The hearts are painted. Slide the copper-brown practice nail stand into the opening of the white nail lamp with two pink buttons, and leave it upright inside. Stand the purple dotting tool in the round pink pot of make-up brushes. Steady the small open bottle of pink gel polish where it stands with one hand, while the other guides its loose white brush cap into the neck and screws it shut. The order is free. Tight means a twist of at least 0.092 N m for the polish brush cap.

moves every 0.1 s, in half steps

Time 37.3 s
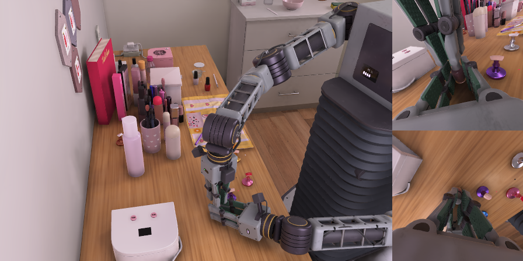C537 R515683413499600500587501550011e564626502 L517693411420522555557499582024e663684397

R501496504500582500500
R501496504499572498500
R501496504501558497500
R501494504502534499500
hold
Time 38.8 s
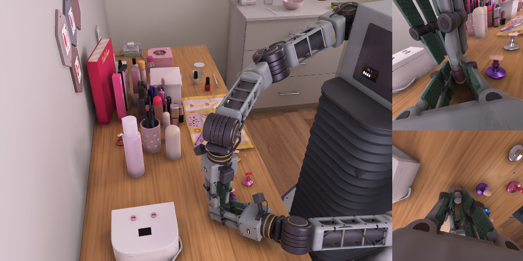C537 R515682413500600500584500554022e563623502 L517693411420522555557500582024e663684397

R501498504500418500500
R501496504500420500500
R503496503499420498500
R501496504497420499500
R501498504498420501500
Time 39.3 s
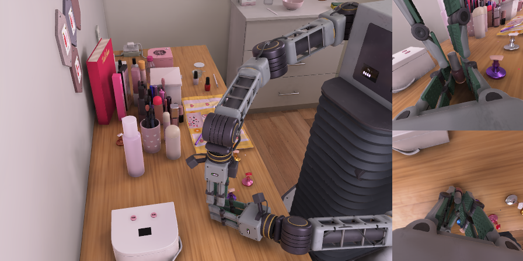C537 R515682413500600500524500597022e561619503 L517693411420522555557500582024e663684397

R501498504500420500500
R503496501500420500500
R503496501498420501500
R501496504498420501500
R501498504500420500500
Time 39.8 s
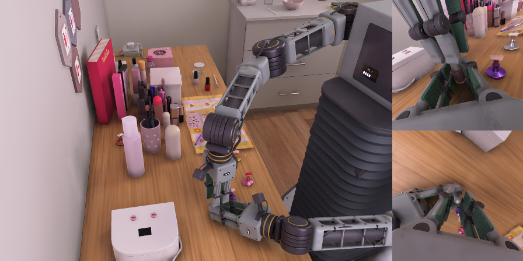C537 R515682413500600500450500587022e561618503 L517693411420522555557500582024e663684397

R501498504500420500500
R503496503500420500500
R501496504500422500500
R501496504500420500500
R501496504498420501500
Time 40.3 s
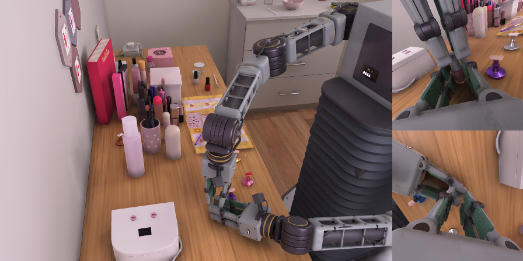C537 R515682413500600500404500529022e561617503 L517693411420522555557500582024e663684397

R501496502498420501500
R501498502500420500500
R503498503500424500500
R503500503500434500500
R501500504500452500500
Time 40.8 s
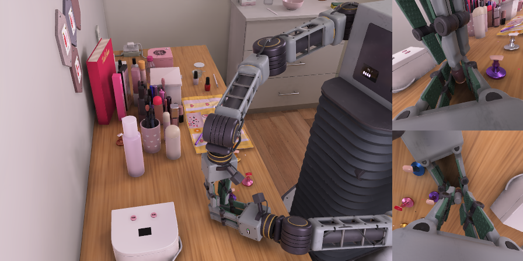C537 R515682413500600500407500463022e561616503 L517693411420522555557500582024e663684397

R501498502500476500500
hold
hold
hold
R501498504500500500484
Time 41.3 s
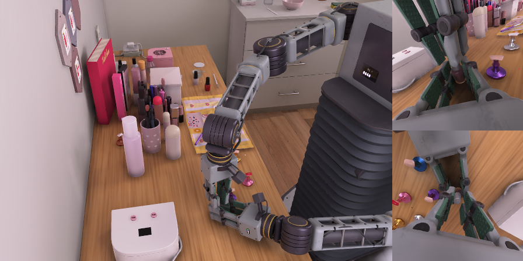C537 R515682413500600500410500457022e561616503 L517693411420522555557500582024e663684397

hold
hold
R503496503
hold
hold
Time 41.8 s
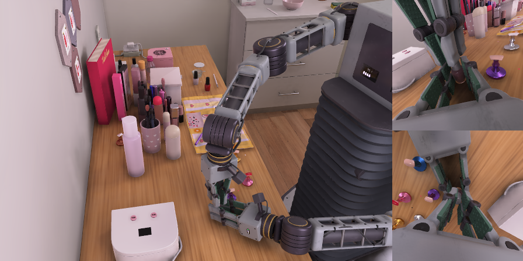C537 R515682413500600501410500457012e561616503 L517693411420522555557500582024e663684397

hold
hold
hold
hold
R501496504498512501500
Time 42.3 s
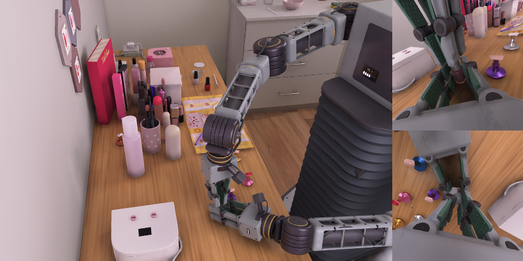C537 R515683413500600501409500458011e561616503 L517693411420522555557500582024e663684397

R501496504498536501500
R501496504500556500500 L501500502499500498500
R501496502500570500500
R503496501500578500500
R503496503500582500500
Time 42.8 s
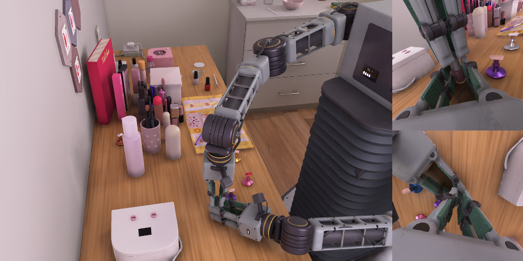C537 R515683413500600500401500516011e561617503 L517693410420522555557500582024e663684397

R501496504500582500500
R501496504500582500500
R501496504500582500500
R501496504500582500500
R501496504502580499500
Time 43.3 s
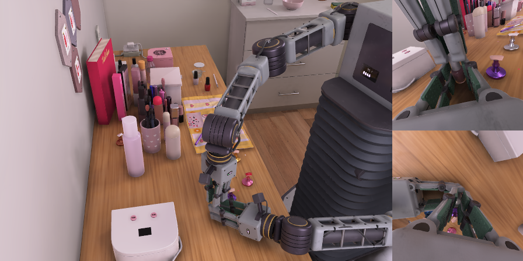C537 R515683413500600499441501581011e561617504 L517693411420522555557500582024e663684397

R503496503502580499500
R503496503503582501500
R503496503502582499500
R501496504500582500500
R501496504500578500500
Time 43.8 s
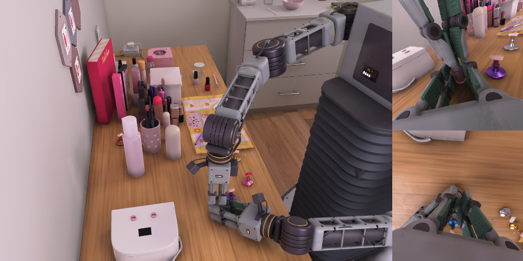C537 R515683413499600499513501599011e561618503 L517693411420522556557499582024e663684397

R501496504502568499500
R501496504502550499500
R503496503500526500500
hold
hold
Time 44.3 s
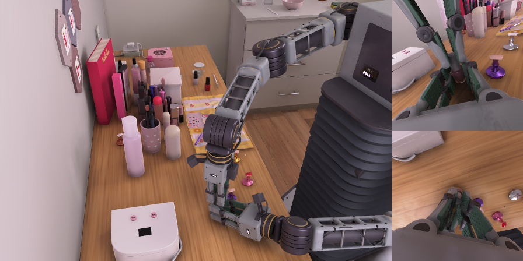C537 R515683413500600500541500591011e561618503 L517693411420522556557500582024e663684397

L501500502
hold
hold
hold
hold
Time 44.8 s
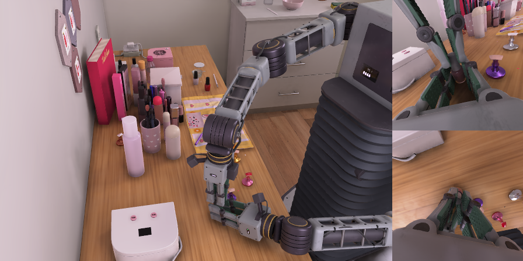C537 R515683413500600500541500591011e561618503 L517693411420522556557500582024e663684397

R501496504500504500500
R501496504500512500500
R501496504500520500500
R501496504500524500500
R501496504500524500500
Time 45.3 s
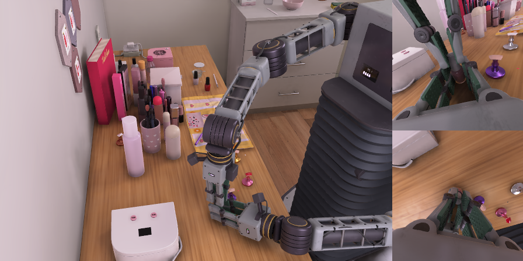C537 R515683413500600500553500585011e561618503 L517693411420522556558500582025e663684397

R501496504500516500500
hold
hold
R501496504500502500512 L500500500499496498519
hold
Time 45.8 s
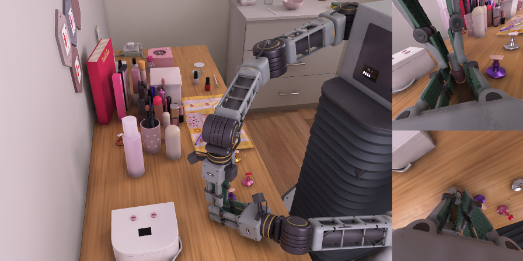C537 R515683413500600500556500583021e561618503 L517693410420522555557501582034e663684397

hold
L503500503500500500500
R501492504
R501472504500498500500
R501452508500492500500e497488503
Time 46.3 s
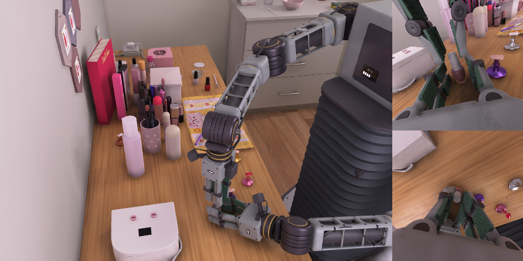C537 R515679413500600500556500583023e561617503 L517693410420522555557500582044e663684397

R499452526498480501500e482492526
R495468547500470500500e476498544 L505498502
R491484559500464500500 L522494491
R490496562500462500500 L540488476
R491500564500462500500 L553470464
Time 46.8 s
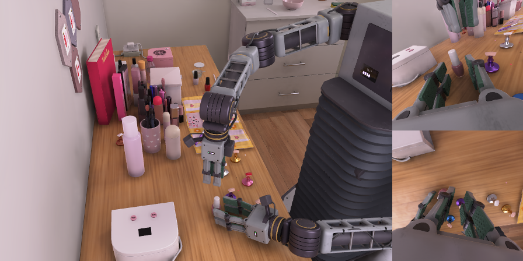C537 R513674426499600500528500596023e554617517 L523692407420523555556500583044e667685395

R492502561500462500500 L555458464
R490502562500462500500 L545460472
R490502562501462497500 L530470482
R491502564501462497500 L514484492
R491502564500462500500
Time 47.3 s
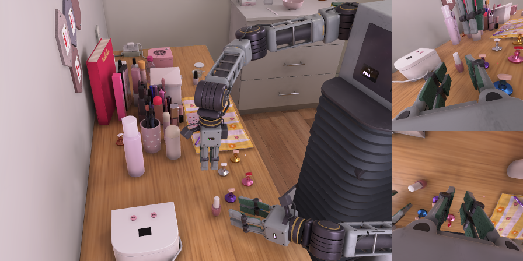C537 R510675443500600500492500600023e550618534 L531685401420523555557500582044e676684391

R490502562500462500500 L501496502
R490502562500462500500
R490502562500462500500
R492500561500462500500
R492500561502462499500
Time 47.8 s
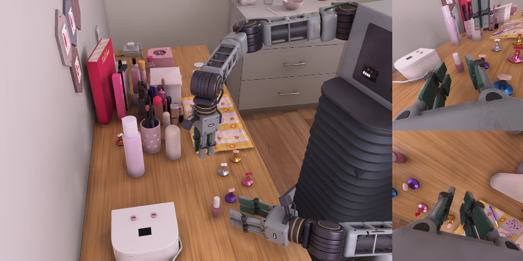C537 R507676459500600500457500590023e549618550 L531685401420523555557500582044e676684391

R490502562502462499500
R490504562500462500500
R491504559500462500500
R489508556500462500500
R489516554500462500500
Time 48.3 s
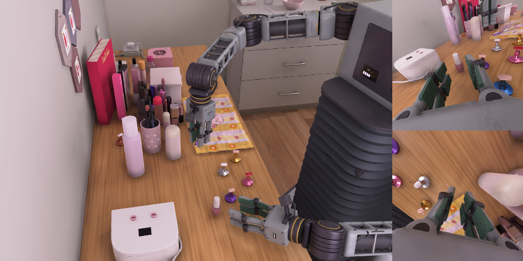C537 R504679475500600500428500569023e551618564 L531685401420523555557500582044e676684391

R489526549500462500500
R490532545502462499500
R489534539500464500500
R489532532500468500500
R492524524500476500500
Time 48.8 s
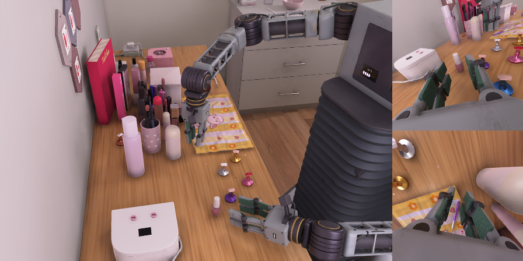C537 R500688486500600500409500542023e553620571 L531685401420523555557500582044e676684391

R496516517500484500500
R499506509
hold
hold
hold
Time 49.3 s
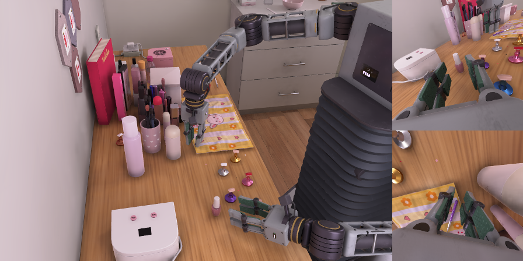C537 R500690487500600500407500537023e554621573 L531685401420523555557500582044e676684391

hold
R501496497
hold
hold
hold
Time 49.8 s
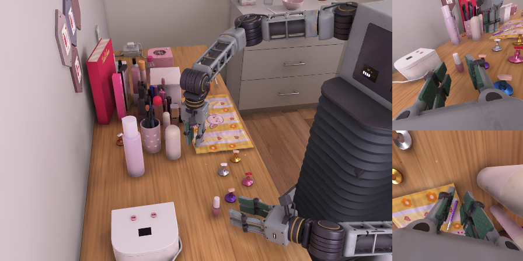C537 R500690487500600500407500537023e553621572 L531685401420523555557500582044e676684391

R501510502500500500495
R501524502
R501528502
R501520502
R501516502
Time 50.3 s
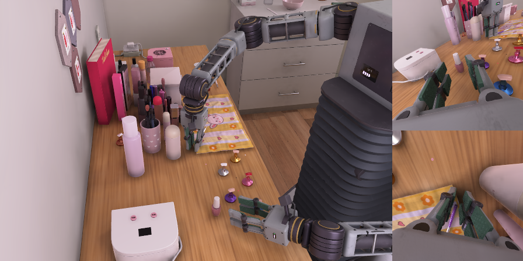C537 R499696487500600500407500537018e554623571 L531685401420523555557500582044e676684391

R501512502
hold
hold
hold
R503498501500500500491 L509476495
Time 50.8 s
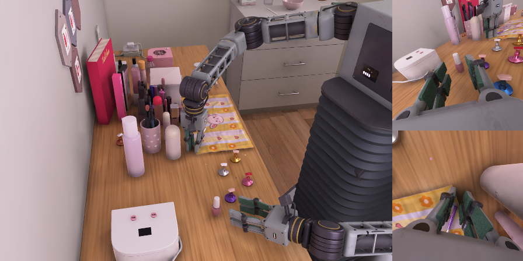C537 R499697487500600500407500537018e554624571 L531684401420523555557500582044e676684391

R503498501500500500491 L516454492
R501496504501500502492 L519442488
R501496502501500502495 L519440488
L521438488
R503494501498500501500 L521438488
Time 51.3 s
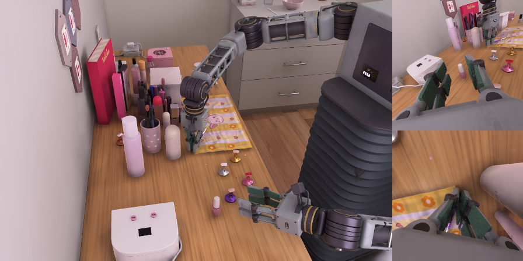C537 R499697487500600500407500537007e554624571 L536669398420523555557501582044e679681385

R506472504493500503500 L521436488
R507450506485498506500 L521438488
R503438514478496509500 L518448491
R497440520469496510500 L512462493
R492442524465496509500 L507478497502500499500
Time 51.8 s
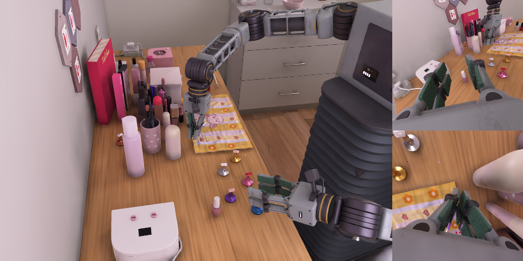C537 R499684491493598480406500535006e558621584 L541656395420523555557500582044e680678380

R493446526466494511500 L502490499
R493448526464494512500 L500496500
R492446524464494512500
R491446521465496514500
R492448518465498514500
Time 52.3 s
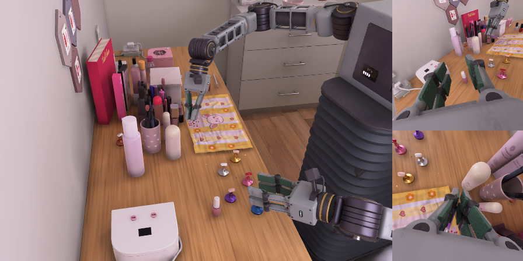C537 R497670497483585449405499531006e569618603 L541656395420523555557500582044e680678380

R493452516465502516500
R494454511466504518500
R494454507468506517500
R494456502468508517500
R494460500468510517500
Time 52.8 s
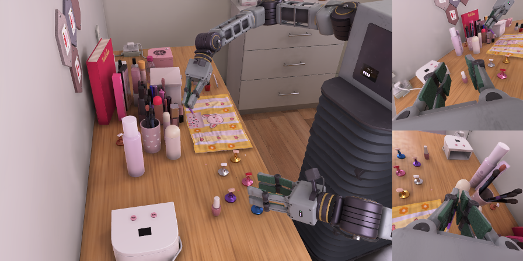C537 R494658499468561428407495537006e580616614 L541656395420523555557500582044e680678380

R495462498469512519500
R494462496469514519500
R496462495470514518500
R496462495471514520500
R494462496469514521500
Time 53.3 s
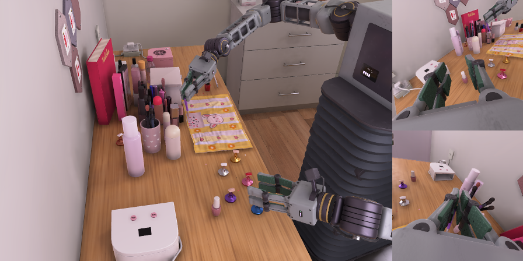C537 R492649499450532420414491550006e587614620 L541656395420523555557500582044e680678380

R495464493469514519500
R495462493470514518500
R493462494471516520500
R491462493473520519500
R486466491476524516500
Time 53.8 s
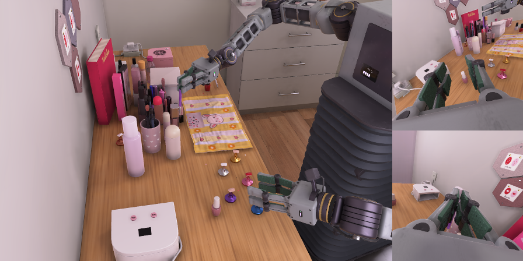C537 R489639497434501425425493565006e587615619 L541656395420523555557500582044e680678380

R480470488477526513500
R474476489482530509500
R472480487488534502500
R469486486493536498500
R468490484496538495500
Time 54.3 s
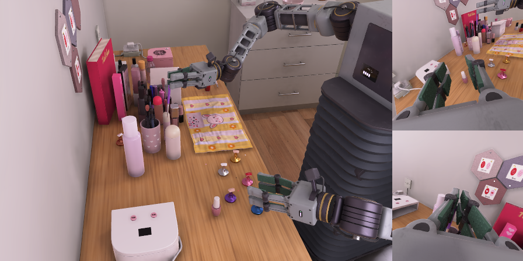C537 R481635494415490448448499585006e579621612 L541656395420523555557500582044e680678380

R466494483499538492500
R466498483503536490500
R468498484503532490500
R472496487503530490500
R479496489502524493500
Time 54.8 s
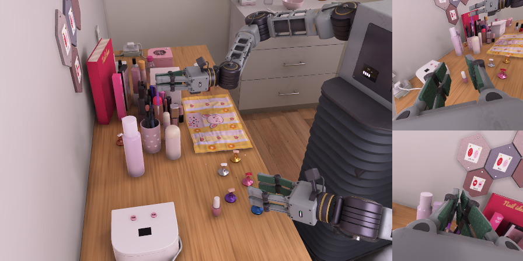C537 R472635490403499477477500597006e568627598 L541656395420523555557500582044e680678380

R488496492500516496500
R495496498501508497500
R500496500
hold
hold
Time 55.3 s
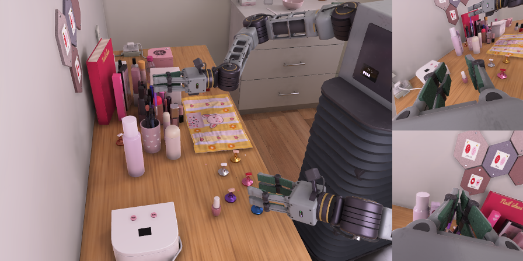C537 R471635489402500482482500598006e565628593 L541656395420523555557500582044e680678380

R503516501
R503540501e500510494
R503556501e501516491
R501560502e502524489
R501564502e502524489
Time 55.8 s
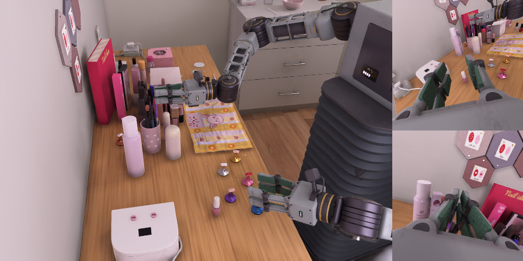C537 R471649489402500482482500598006e566631592 L541656395420523555557500582044e680678380

R503562501e501524487
R503550501e501520487
R503542501e500516489
R503530501
R503524501
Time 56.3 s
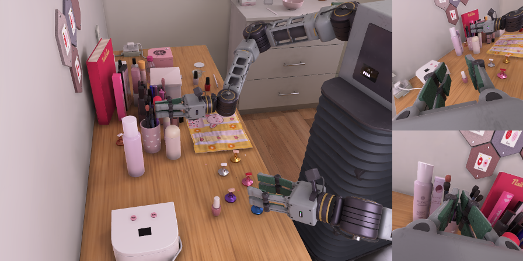C537 R471661490402500482482500598006e566636590 L541656395420523555557500582044e680678380

R502518499
R502516499
R501510502
R501502502
hold
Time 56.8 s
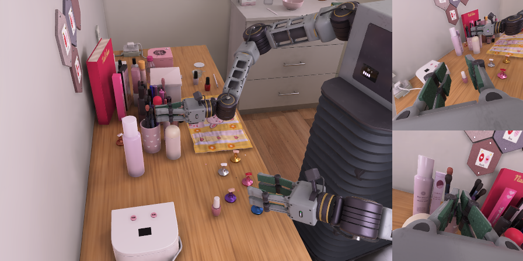C537 R471665489402500482482500598006e567638589 L541656395420523555557500582044e680678380

hold
R503496501500500500511
hold
hold
R502496499
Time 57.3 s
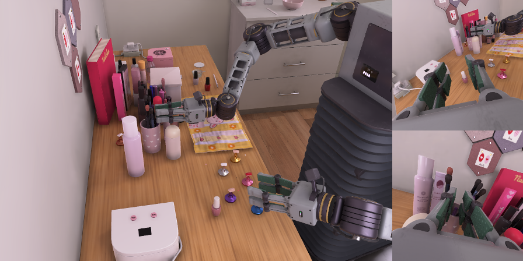C537 R471665490402500482482500598018e567638589 L541656395420523555557500582044e680678380

R507484502
R514464503
R520450512501492502500
R523444521502480506500
R521448533505472507500
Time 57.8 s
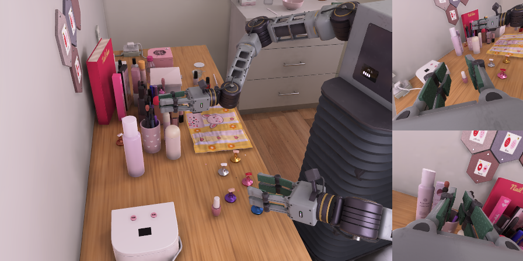C537 R475654493404498473473498596018e569633597 L541656395420523555557500582044e680678380

R516460535507468508500
R512466536507464508500
R507468536507464506500
R499466535510464505500
R485462534514466503500
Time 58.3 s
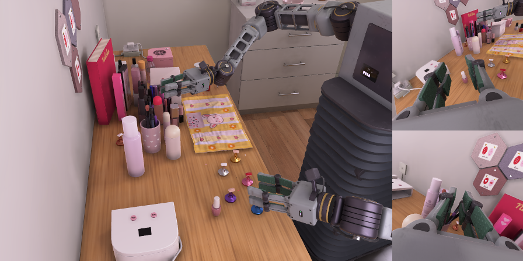C537 R476646502418497443444489582018e580621613 L541656395420523555557500582044e680678380

R471458531517470500500
R463462525519476499500
R459462520519482499500
R449462518522484496500
R436456518527484492500
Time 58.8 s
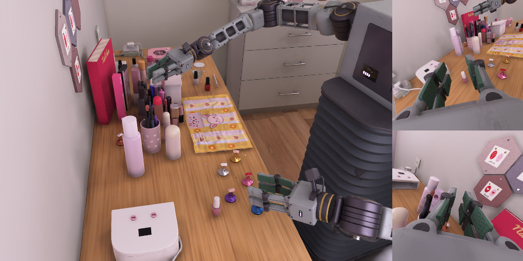C537 R463636508431512429428477566018e581618615 L540656395420523555557500582044e680678380

R429460515528486489500
R429468511528488485500
R439488502529492480500
R452504497527500476500
R466520490524506473500
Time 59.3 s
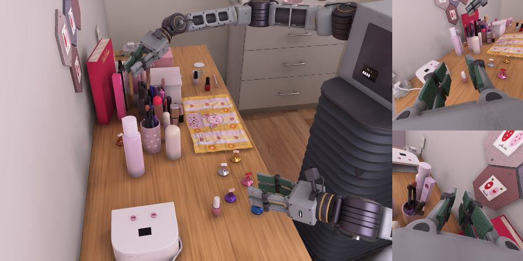C537 R446633510441541431419475554018e568614602 L540656395420523555557500582044e680678380

R475530484521510470500
R482538481519512471500
R484540481519514471500
R484542481519514471500
R484540481519514471500
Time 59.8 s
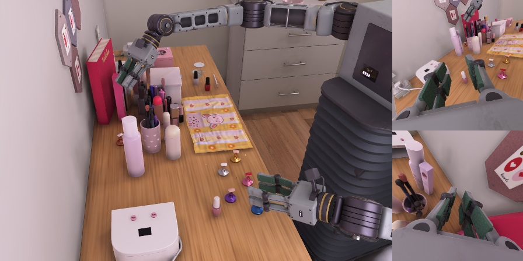C537 R440644505450568446421488560018e558610588 L541656395420523555556500583044e680678380

R485542482518514469500
R486540482518514469500
R486536482518512474500
R489532483515510477500
R490526487512508480500
